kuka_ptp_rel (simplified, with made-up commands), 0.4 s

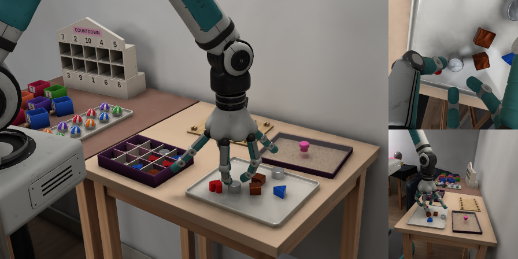R joints 35 28 119 0 33 100, 432 -262 53, 0 0 -100, -71 -71 0, 41, tips 0 -28 147, 112 -37 129, 17 23 147, -17 23 147, -113 -36 130. Torso joints 661. Camera -480 -670 613, 80 43 -42, 46 -89 -4

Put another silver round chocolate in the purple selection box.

PTP_REL {A1 -0.11, A2 1.39, A3 -0.19, A4 -0.01, A5 -1.20, A6 0.11}
GRIP(40.6)
